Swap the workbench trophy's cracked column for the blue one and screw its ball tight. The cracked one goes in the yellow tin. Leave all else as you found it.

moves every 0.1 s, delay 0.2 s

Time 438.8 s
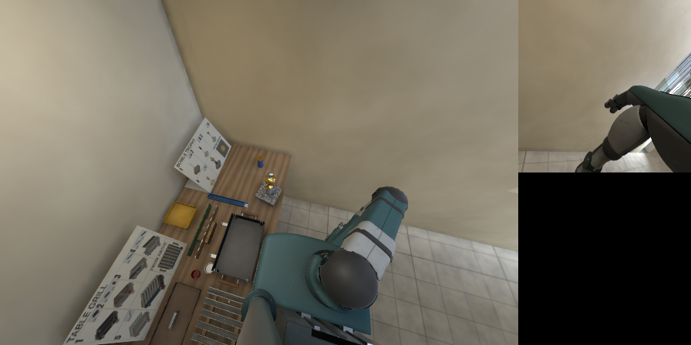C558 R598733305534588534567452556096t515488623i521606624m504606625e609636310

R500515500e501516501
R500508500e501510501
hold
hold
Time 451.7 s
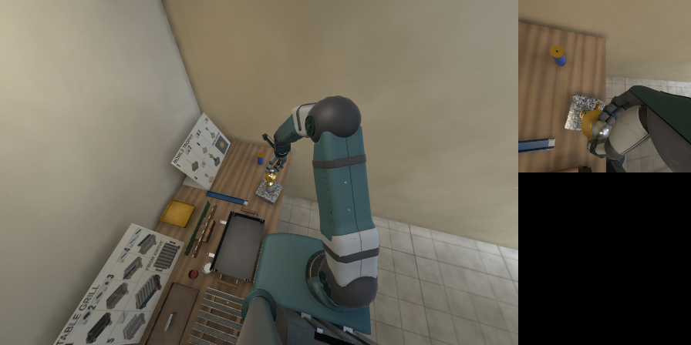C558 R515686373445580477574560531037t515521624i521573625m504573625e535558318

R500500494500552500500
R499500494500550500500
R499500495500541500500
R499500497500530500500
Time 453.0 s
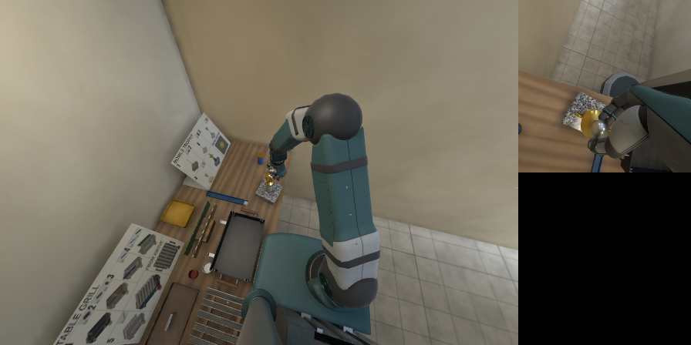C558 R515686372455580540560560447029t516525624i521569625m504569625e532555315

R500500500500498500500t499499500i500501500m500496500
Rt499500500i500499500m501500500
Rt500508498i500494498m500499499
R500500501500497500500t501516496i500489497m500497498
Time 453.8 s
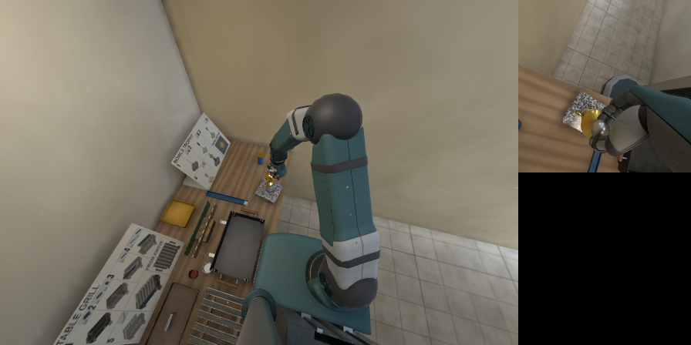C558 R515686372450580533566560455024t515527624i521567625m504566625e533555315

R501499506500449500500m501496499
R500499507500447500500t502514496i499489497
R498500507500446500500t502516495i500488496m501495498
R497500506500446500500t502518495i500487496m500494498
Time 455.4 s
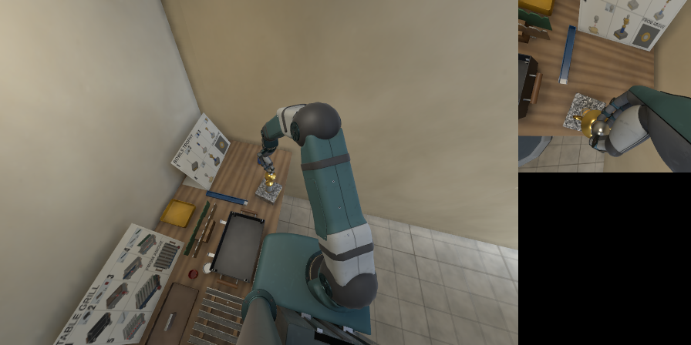C558 R513686373547580463437560549023t516527624i522566625m504565625e527564321

R499499493500442500500
R500499493500443500500
R501499493500444500500
R502499494500444500500
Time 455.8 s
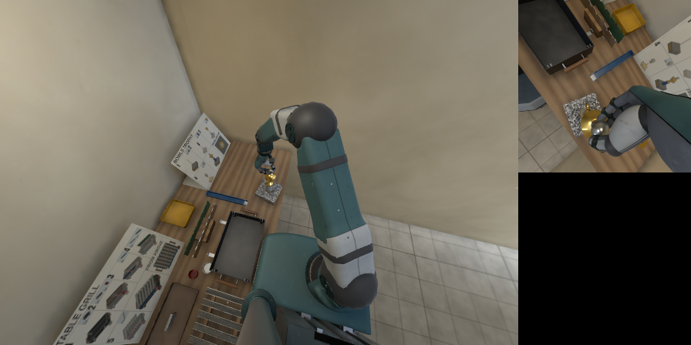C558 R514686372559580510421560487023t517527624i522566625m504565625e525561318

R504499495500445500500
R504499496500447500500
R504499497499456500500
R503500498499468500500
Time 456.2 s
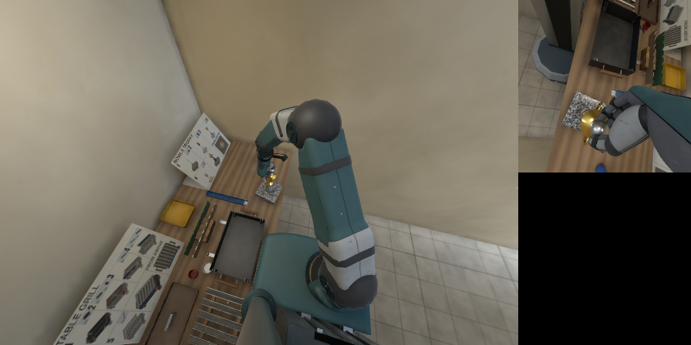C558 R514686372535580549453561436023t517527624i522566625m504565625e526557315

R502500498500483500500
hold
R500500499
hold
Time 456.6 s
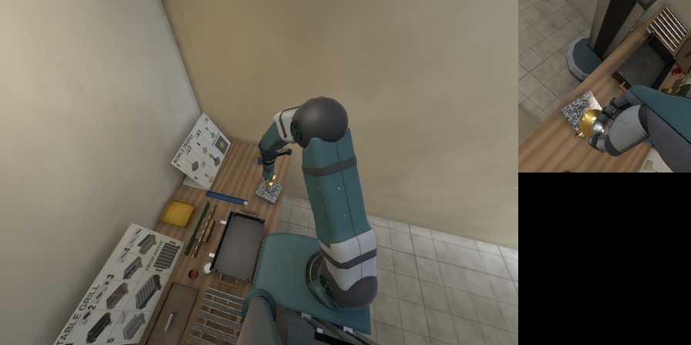C558 R514686372514579559481561423023t517527624i522566625m504565625e527556314

Rt500514496i499491498m501496499
Rt500505499i500497499m500499499
R500500499499501500500t500499500i500501500m500501500
Rt500497500i500503500m500503500
R500499500500503500500t500496500i500505500m500505500
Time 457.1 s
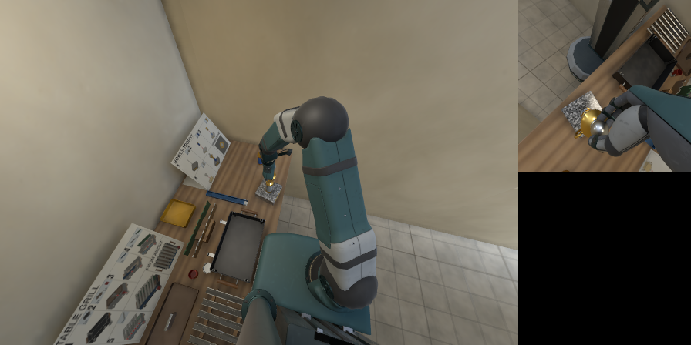C558 R514686371514580559481560423025t517526625i522567625m504566625e527556314

R499499500500511500500t499495500i500506500m500507500
R497500501500522500500i500504500m500505500
R495500502500536500500t499498500
R495500503500548500500i499500500
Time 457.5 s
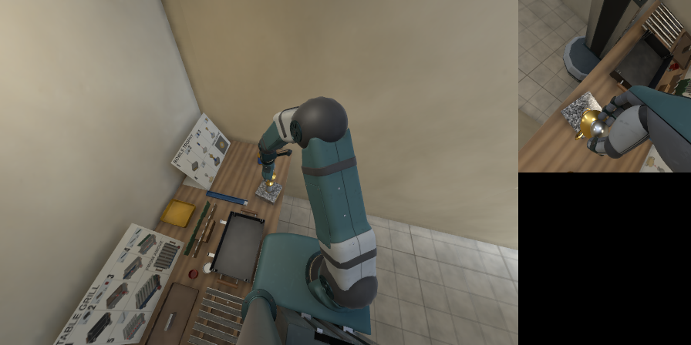C558 R514686371524580555469560426036t516521625i522573625m504572625e526557315

R495500504500554500500
R496500504500555500500
R497500505500556500500
R498500506500557500500
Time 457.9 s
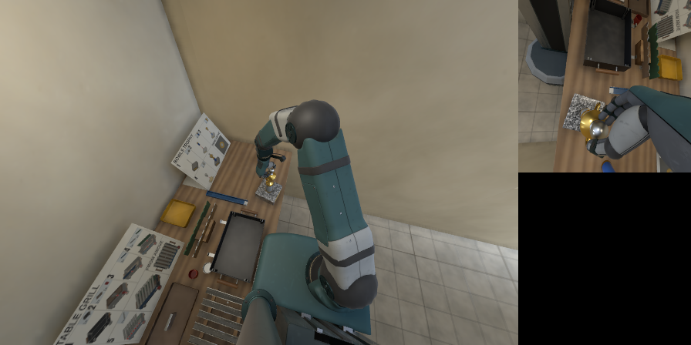C558 R513686372554580526428560465037t516520625i521573625m504573625e525560317

R500500507500558500500
R501500507501559500500
R502500506500559500500
R503500506500559500500
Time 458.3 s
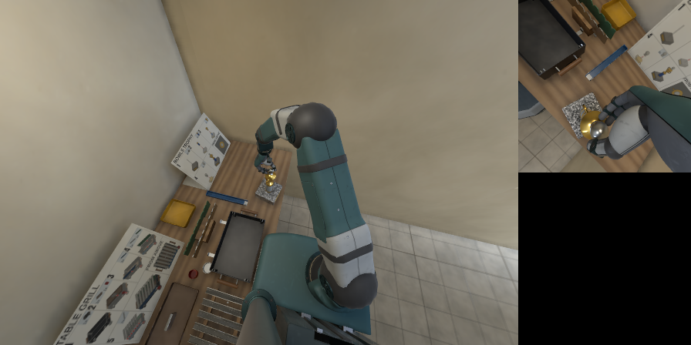C558 R513686372556580478426560529037t516520625i521573625m504573625e526564320

R505499506500559500500
R506500504500559500500
R506500502501560500500
R506500501501559500500
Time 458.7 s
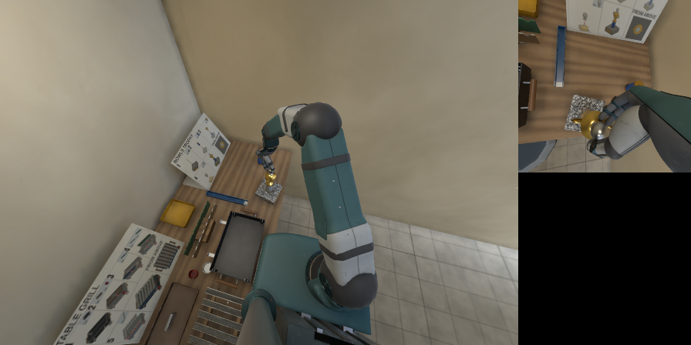C558 R513686373521579443472561574037t516520625i521573625m504573625e530564322

R507499500501558500500
R507500498500558500500
R506500497500557500500
R505500497500556500500
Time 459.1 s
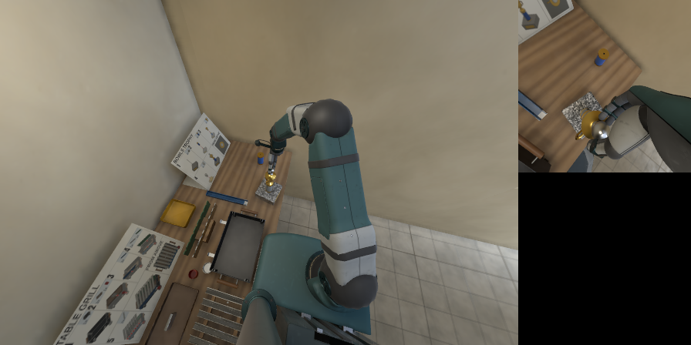C558 R514686373472580447537560571037t516520625i521573625m504573625e534561321

R504500496500555500500
R503500495500555500500
R502500494500554500500
R501500493500553500500
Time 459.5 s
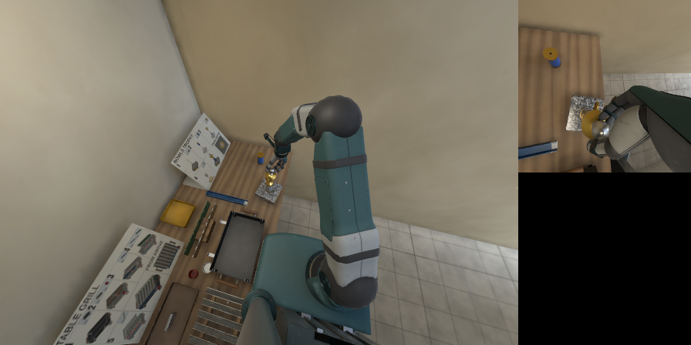C558 R515686373443580482576560524037t516520625i521573625m504573625e535558318

R500500494500552500500
R500500494500550500500
R499500496500542500500
R499500497500531500500
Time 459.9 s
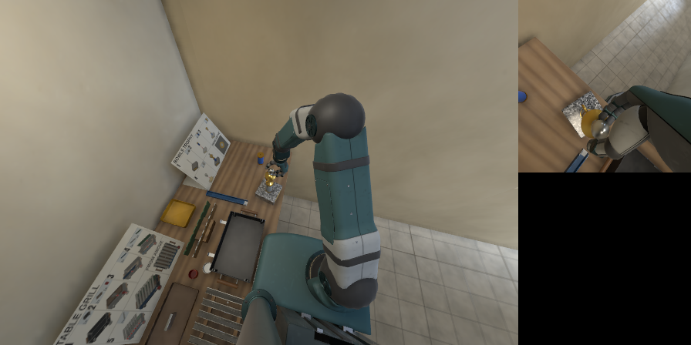C558 R515686372445580526572560467037t516520625i521573625m504573625e533555315

R499500498499517500500
hold
hold
hold
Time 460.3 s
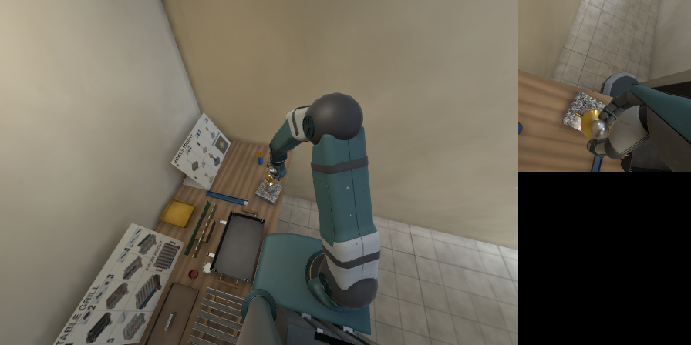C558 R515686372455580540560560447037t516520625i521573625m504573625e532554315

R501500500500499500500t499506500i500495500m500495500
hold
R500500501500499500500i500495500
R500500501500498500500t500505500i500495500m500495500
Rt500505500i500498500
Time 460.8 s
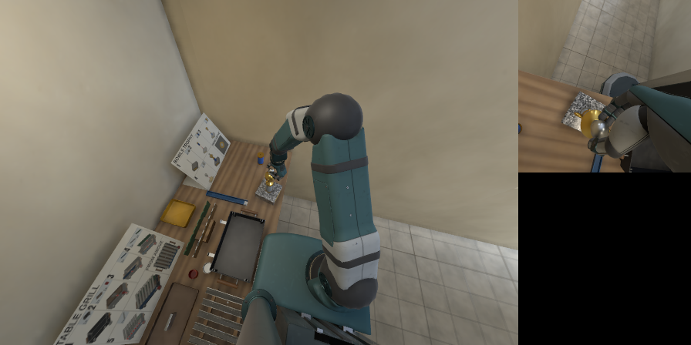C558 R515686372455580540560560447028t515525625i521569625m504569625e532554315

Rt501500500i500500499m500495500
R500500500500499500500t501507498i500495499m500499499
R500500500500497500500t501514495i500490497m501497498
R501500501500489500500t501515496
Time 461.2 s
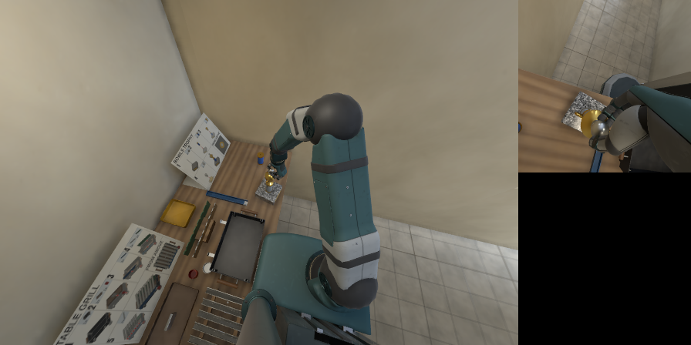C558 R515686372454580539561560448026t515526625i521568625m504566626e532555315

R501499502500479500500
R502499504500465500500m500496499
R502500506500455500500i499490498
R501500507500449500500
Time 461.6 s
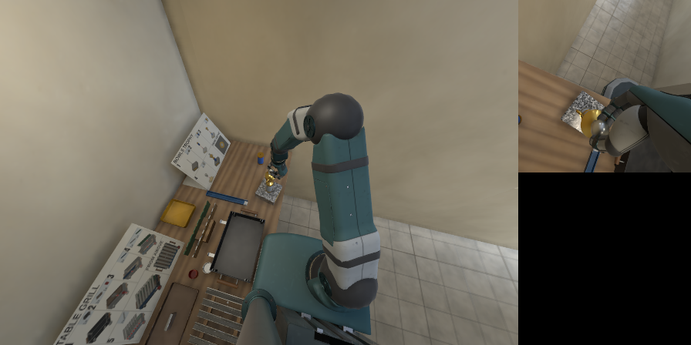C558 R515686372447580528571560462023t516528624i522567625m504567625e534555316

R499499507501448500500t501515496i499489498m500495499
R498500507501447500500t502517495i499488497m500495498
R497499506500446500500t502519494i499487496m500494497
R495499505500444500500
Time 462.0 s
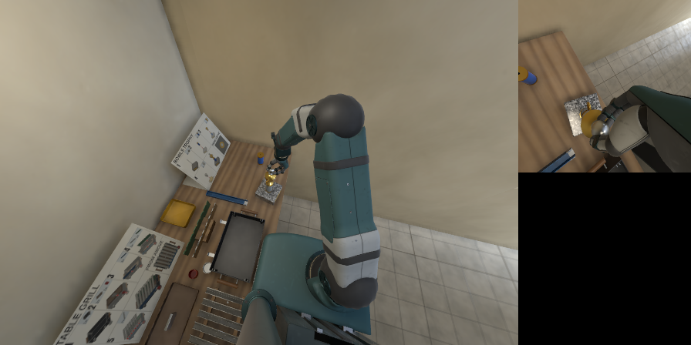C558 R515686373441580486578560518023t514528624i521567626m504566625e535558318

R494500505500444500500i500487496m501494498
R494499504501443500500
R493499502500443500500
R492499501500442500500
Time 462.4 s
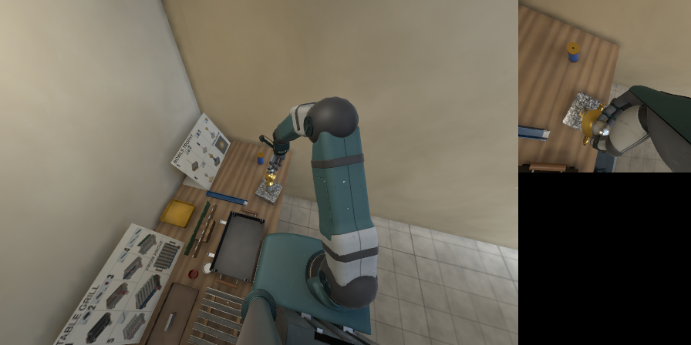C558 R514686373468580448542561568023t514528624i521566625m504566625e534562321

R492499500500442500500
R493499498500441500500
R493499497500440500500
R494499496500440500500
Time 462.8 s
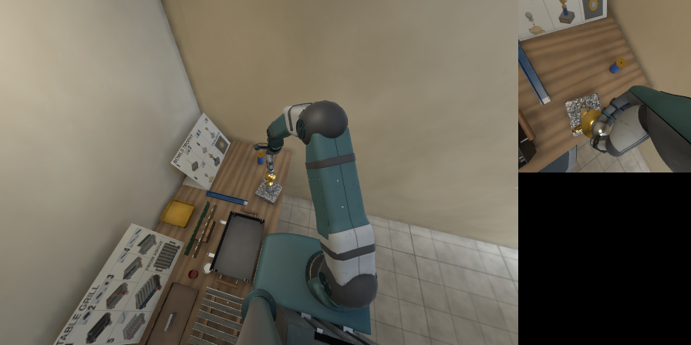C558 R513686373516580442479561577023t514528624i521566625m504566625e530564322

R495499495500441500500
R496499494500441500500t503520494
R497499493500441500500
R499499493500442500500
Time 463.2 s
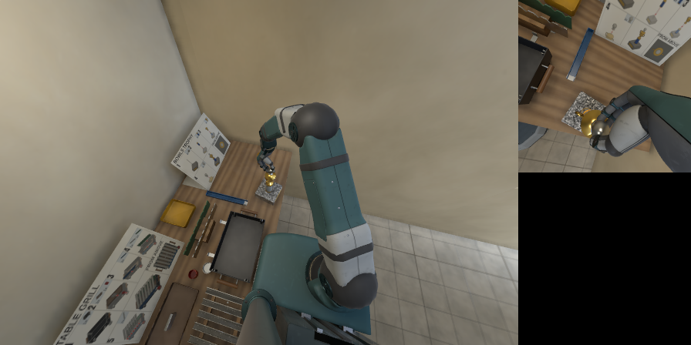C558 R513686372554580473428560535023t515528624i521566625m504566625e526563320

R500499493500443500500
R501499493500444500500
R503499494500444500500
R504499495500445500500
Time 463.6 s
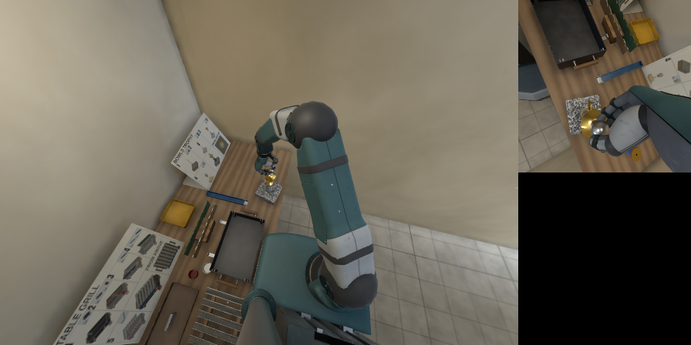C558 R514686372556580522425560472023t516528624i522566625m504565625e525560317

R504499496499448500500
R504499497499457500500
R503499498500468500500
R502500498500483500500
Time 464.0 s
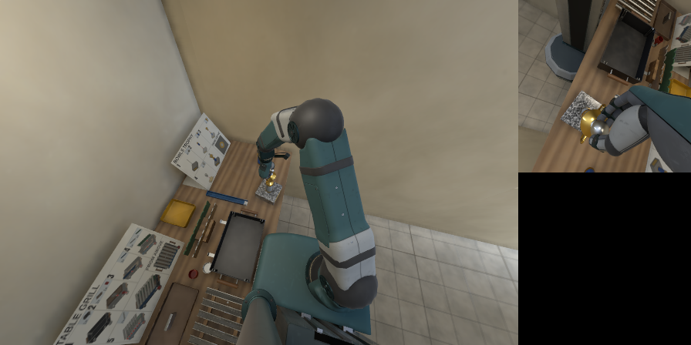C558 R514686372526580554465560428023t516528624i522566625m504566625e526557315

hold
hold
R500499499500500500500
hold
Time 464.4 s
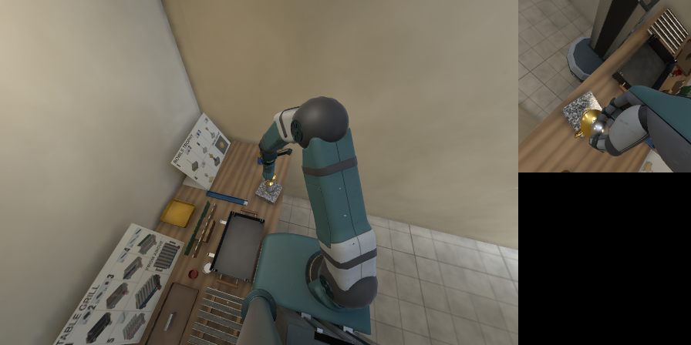C558 R514686371514580559481560423023t516528624i522566625m504566625e527556314

hold
Rt500514496i499491497m500496498
R500500499500501500500t500505499i500497499m500499499
Rt500499500i500501500m500501500
R500499499500503500500t500497500i500503500m500503500
R499499500500511500500t500495500i500505500m500505500
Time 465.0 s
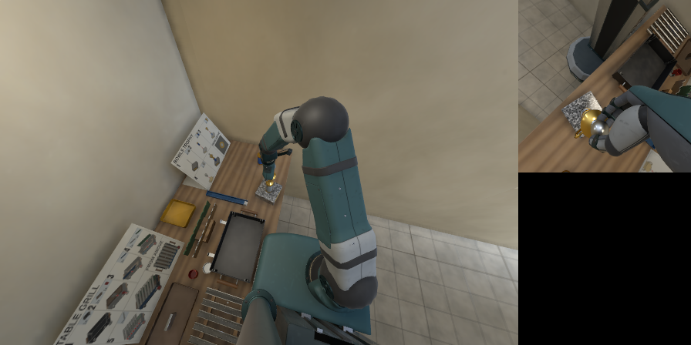C558 R514686371515580559481560423025t516527624i522567625m504566625e527556314

R497500501500522500500t500494500i500506500m500507500
R496500502500537500500t500496500i500504500m500504500
R495500502500548500500t499498500
R495500504500553500500
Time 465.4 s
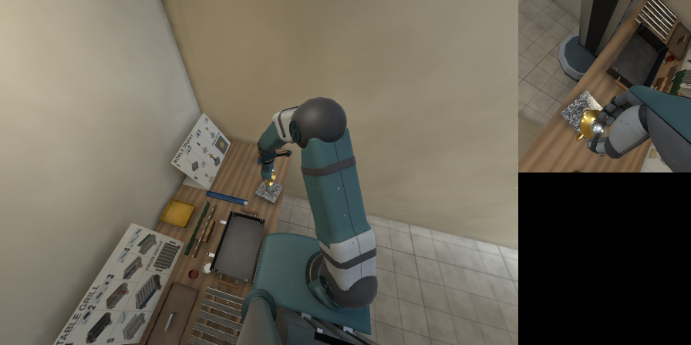C558 R514686371531580552458560432037t516521624i522573625m504573625e526557315

R495500505500555500500
R497500505500556500500
R498500506500557500500
R500500506500558500500
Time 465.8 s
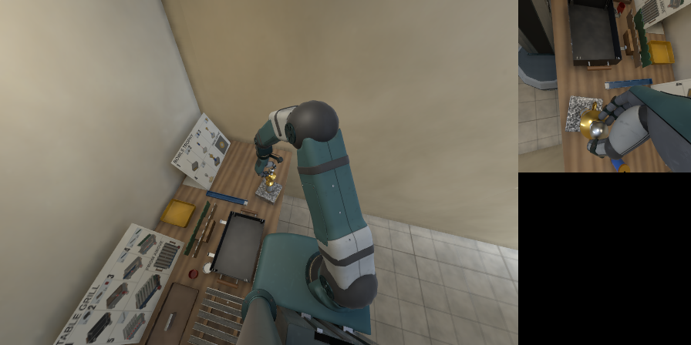C558 R513686372558580515423560480037t515521624i522573625m504573625e525561318

R501500507500559500500
R502500506500559500500
R503500506500559500500
R505500505500559500500
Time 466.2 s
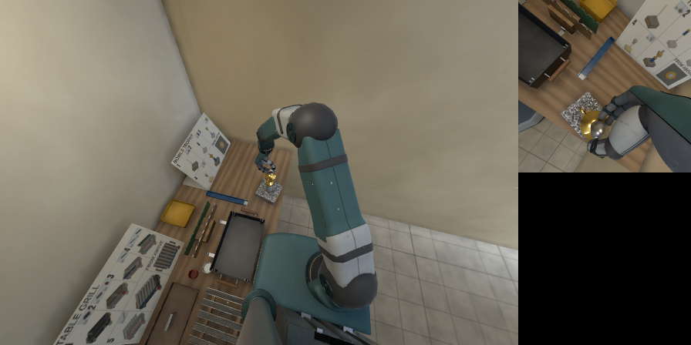C558 R513686372550580467433561544037t515521624i522573625m504573625e527564321

R506500504500560500500
R507500503501560500500
R506499501501559500500
R506499500500558500500
